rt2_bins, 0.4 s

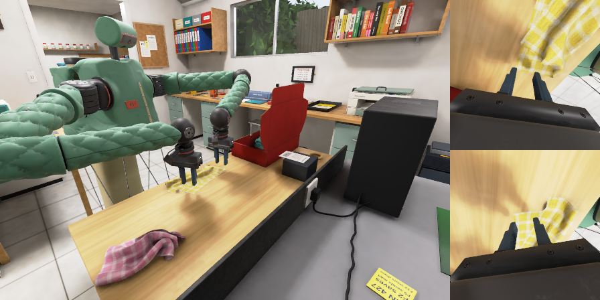R 602 -259 47, 1 2 -100, -100 -10 -1, 34. L 647 -47 42, 0 0 -100, -100 8 0, 34. Base. Camera 1003 -838 468, -36 85 -39, 92 38 -2

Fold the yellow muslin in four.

0 132 128 116 124 130 92 176 128 128 119 128 128 124 176 128 128 128
